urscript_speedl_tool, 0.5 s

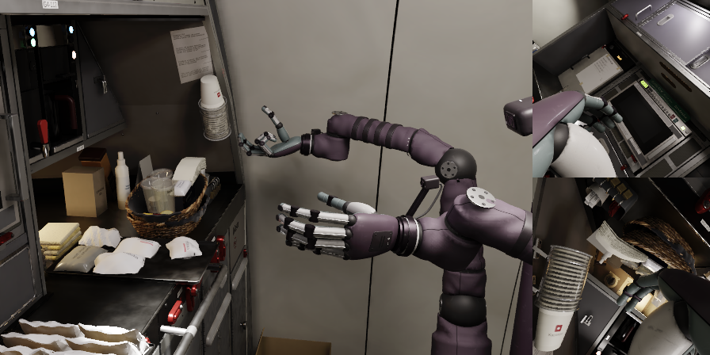R -35 300 1545, -76 -65 3, -65 76 6, 92, tips 15 -10 140, 24 97 141, 6 97 140, -9 32 69, -22 32 61. L 65 295 829, -84 -14 53, 52 10 85, 114, tips 15 24 137, 21 -109 141, 4 -109 141, -13 -110 136, -28 -111 118. Camera 600, 0 29 96, 100 0 0

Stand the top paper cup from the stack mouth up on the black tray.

speedl(in_tool([-0.003, 0.042, 0.100, 0.22, 0.40, 0.35]), a=5) # right
rq_move(51) # right
set_thumb([0.000, -0.008, -0.003]) # right
set_index([0.000, 0.001, 0.000]) # right
set_middle([0.000, -0.001, 0.000]) # right
set_ring([0.000, 0.000, 0.006]) # right
set_little([0.001, -0.001, 0.004]) # right
speedl(in_tool([0.000, 0.002, 0.000, 0.00, 0.00, 0.00]), a=5) # left
rq_move(0) # left
set_thumb([0.000, 0.000, 0.000]) # left
set_index([0.000, 0.000, 0.000]) # left
set_middle([0.000, 0.000, 0.000]) # left
set_ring([0.000, 0.000, 0.000]) # left
set_little([0.000, 0.000, 0.000]) # left
